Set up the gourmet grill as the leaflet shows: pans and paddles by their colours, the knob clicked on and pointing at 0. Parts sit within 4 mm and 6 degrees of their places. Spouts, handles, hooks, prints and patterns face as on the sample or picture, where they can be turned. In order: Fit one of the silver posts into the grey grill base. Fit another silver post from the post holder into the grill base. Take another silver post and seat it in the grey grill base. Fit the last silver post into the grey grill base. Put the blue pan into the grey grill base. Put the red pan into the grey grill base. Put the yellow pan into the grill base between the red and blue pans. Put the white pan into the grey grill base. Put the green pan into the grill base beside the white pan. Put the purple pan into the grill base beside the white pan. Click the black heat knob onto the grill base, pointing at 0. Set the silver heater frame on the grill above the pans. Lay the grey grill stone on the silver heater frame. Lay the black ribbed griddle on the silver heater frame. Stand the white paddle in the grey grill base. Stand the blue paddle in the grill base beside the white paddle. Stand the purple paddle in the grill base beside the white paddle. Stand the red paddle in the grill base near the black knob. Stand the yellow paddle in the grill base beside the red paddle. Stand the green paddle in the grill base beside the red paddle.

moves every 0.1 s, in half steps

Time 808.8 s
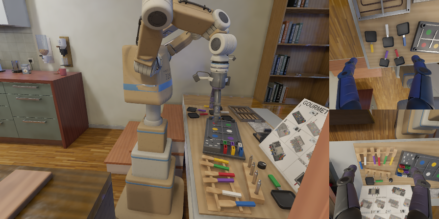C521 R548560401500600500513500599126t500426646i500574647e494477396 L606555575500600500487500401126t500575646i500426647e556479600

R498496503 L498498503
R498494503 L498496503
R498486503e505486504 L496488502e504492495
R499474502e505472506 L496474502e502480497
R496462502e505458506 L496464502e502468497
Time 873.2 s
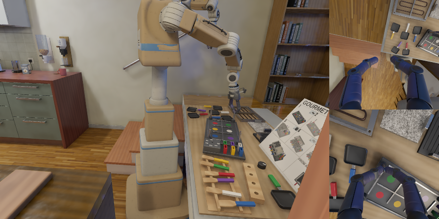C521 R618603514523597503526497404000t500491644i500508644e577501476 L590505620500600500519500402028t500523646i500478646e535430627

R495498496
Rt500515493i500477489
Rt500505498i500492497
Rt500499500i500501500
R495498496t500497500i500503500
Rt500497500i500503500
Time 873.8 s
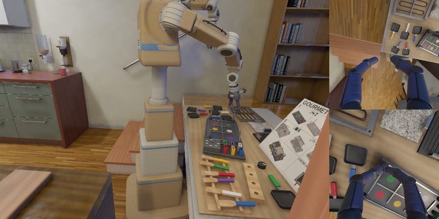C521 R618603514523597503526497403004t500489644i500510645e577501476 L590505620500600500519500402028t500523646i500478646e535430627

hold
hold
R497494498t500497500i500504500
Rt500495501i500506501
Rt500494501i500506501
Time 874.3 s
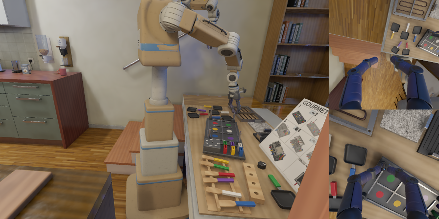C521 R618602514523597503526497403015t500484645i500516645e577500475 L590505620500600500519500402028t500523646i500478646e535430627

Ri500505501
Rt500497501i500503501
Ri500502501
R497494498
R497486498
R497476498
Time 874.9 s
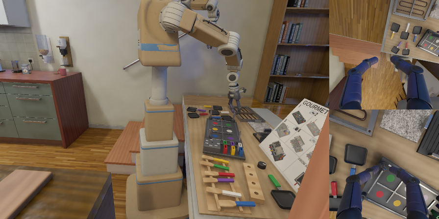C521 R618601514523597503526497403023t500480646i500520646e578500475 L590505620500600500519500402028t500523646i500478646e535430627

R497460498
R497446498
R498450499
R497466498
hold
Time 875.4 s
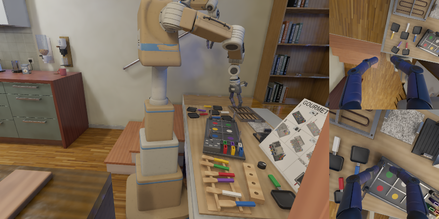C521 R618591514523597503526497403023t500480646i500520646e580493471 L590505620500600500519500402028t500523646i500478646e535430627

R497492498
hold
hold
hold
B500498494
B499494484
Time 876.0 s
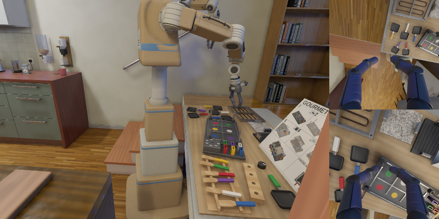C521 R618591513523597503525497403023t500480646i500520646e580493470 L591505619500600500518500402028t500523646i500478646e535430627

B498490472
B497486461
B497482449
B496479440
B495476433
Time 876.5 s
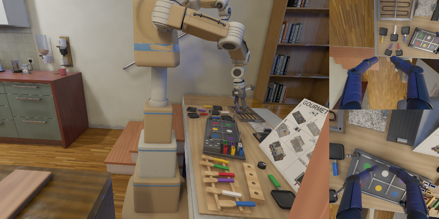C521 R613591482523597499508497400023t500480646i500520646e570493449 L605505591500600500501500400028t500523646i500478646e550430610

B494474427
R496496499 B494473424
B494472420
B494471419
B494472421
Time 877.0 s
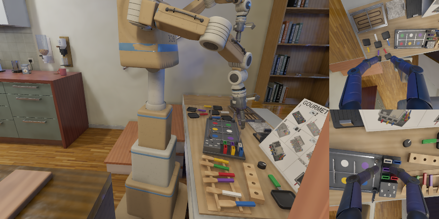C521 R593591435522597493479497402023t500480646i500520646e544493417 L616505542500600500472500404028t500523646i500478646e569430577

B494473423
B494475429
B495476434
B496480444
B497483452
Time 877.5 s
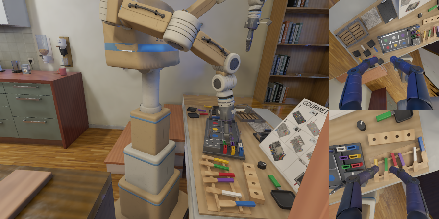C521 R567591401519597488457498410023t500480646i500520646e513493394 L614505499500600501450500413028t500523646i500478646e577430544

B497487463
B498491476
B499495487
hold
hold
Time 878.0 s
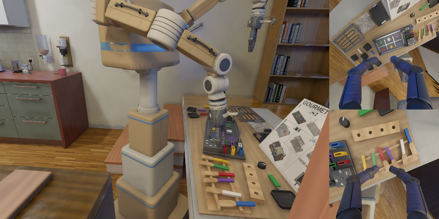C521 R558591393519597487451497413023t500480646i500520646e502493389 L612505488500600500445500416028t500523646i500478646e578430532

hold
hold
hold
R493496500 L494500501
R480490497502500501500 L494514508500498500500
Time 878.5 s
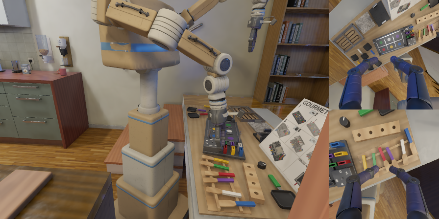C521 R558591394518597487451497413023t500480646i500520646e502493389 L613506489500600500445500416028t500523646i500478646e578430532

R462484494502500504500 L493534520500494500500
R434476491505500506500 L489562534500488500500
R411468485507500510500 L486586545500484500500e534540551
R398464483507500510500 L486598549500482500500
R395462483509500512500 L486600552498482499500
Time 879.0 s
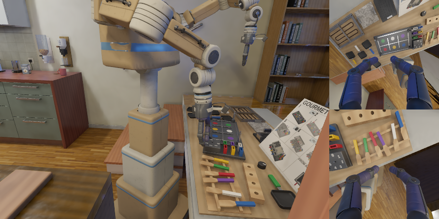C521 R538584390512599491451498413023t500480646i500520646e491487376 L611526499500600501456501410028t500523646i500478646e585438544

R393462482509500512500 L486600552498482499500
R396464482509500512500 L487598550500482500500
R393464482509502514500 L487602550500482500500e525574536
R400466483508502513500 L487600550498482499500e521580538
R422472487507500510500 L489600552498482499500e515582536
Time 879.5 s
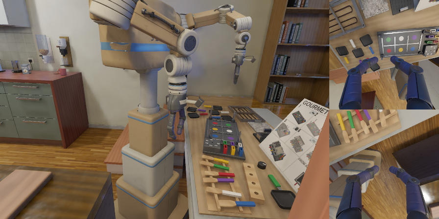C521 R512575386503600498451500413023t500480646i500520646e472481363 L608554512500600500472500404028t500523646i500478646e592456556

R448480493505500506500 L489598552500482500500e509578534
R472488497 L488600553500482500500
R490494500500500503500 L490598550498482499500e500572530
R497498500 L489602552498482499500e496574529
L488602553498482499500e493564522
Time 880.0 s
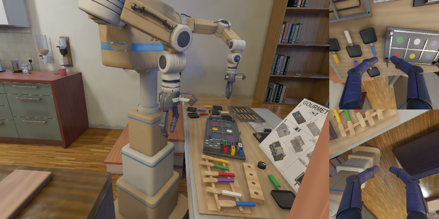C521 R507573385500600500451500413023t500480646i500520646e467479361 L605581525499600500488500401028t500523646i500478646e593476565

L488598553500482497500e493556512
L487598550500482497500e487564518
L487600550500482500500e484568515
L488594549500482500500
L492572537498486499500
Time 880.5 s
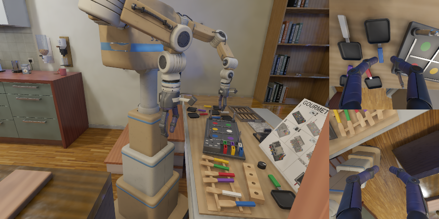C521 R507573385500600500451500413023t500480646i500520646e467479361 L603607538499600501504501400028t500523646i500478646e589492569

L494550525498492499500
L494522511498496499500
L495504504
hold
hold
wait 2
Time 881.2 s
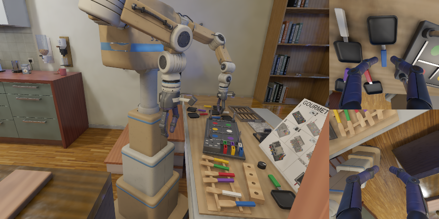C521 R507573385500600500451500413023t500480646i500520646e467479361 L602612541500600500507500400028t500523646i500478646e588496569

L498494496
L496494495
hold
hold
L497498500
L500512503
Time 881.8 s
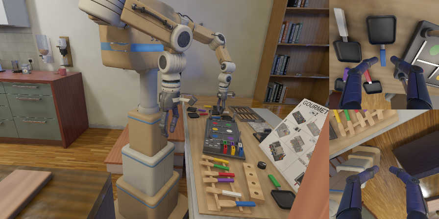C521 R507573385500600500451500413023t500480646i500520646e467479361 L602612540500600500507500400028t500523646i500478646e588496569

L502526504501500498500
L500538503
L499542502
L497534500
L497520500t500494500i500505500
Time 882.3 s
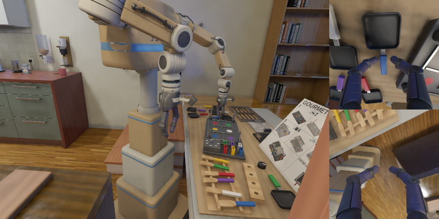C521 R508573385500600500451500413023t500480646i500520646e467479361 L603621540500600500507500400028t500523646i500478646e587503564

L499508502i500510500
Lt500494500i500505500
L497498500t500494500i500505500
L497498500t500495498i500506498
Lt500487494i500520491
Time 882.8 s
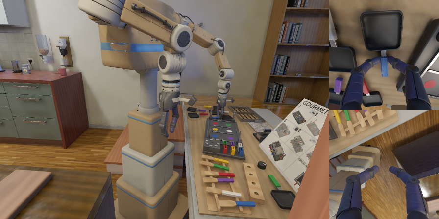C521 R507573385500600500451500413023t500480646i500520646e467479361 L603623540500600500507500400014t500515647i500484647e587504563

Lt500480489i500531483
L497494500t500481490i500529484
L497478500t500480491i500530484
L499454502498502499500t500480490i500532483
L498422499498504499500t500479490i500533482
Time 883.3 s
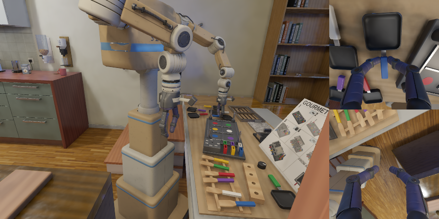C521 R508573385500600500451500413023t500480646i500520646e467479361 L603619540501600500506500400011t500514645i500486646e587501566

L497396498500508500500
L490388487500510500500
L480390473500510500500
L466404449500508500500i500531483
L454426428503508500500e519470462
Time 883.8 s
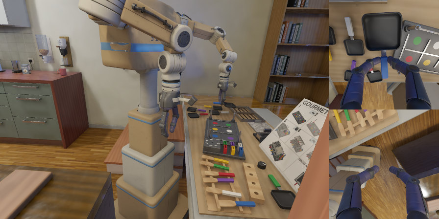C521 R507573385500600500451500413023t500480646i500520646e467479361 L599593535502600499499499400011t500514645i500486646e589485574

L445454411503510500500e526484429
L441476403500510500500e523500412
L437490400500508500500e519508402
L436496402500508500500t500480490
L436496402500510500500
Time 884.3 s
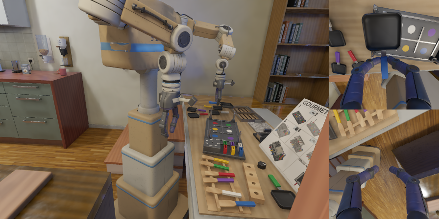C521 R508573385500600500451500413023t500480646i500520646e467479361 L585587510503600500491500400011t500514645i500486646e594485552

L436496402500510500500
L439498401500508500500
L439502401498508499500
L439512404498510499500
L442528411498510499500
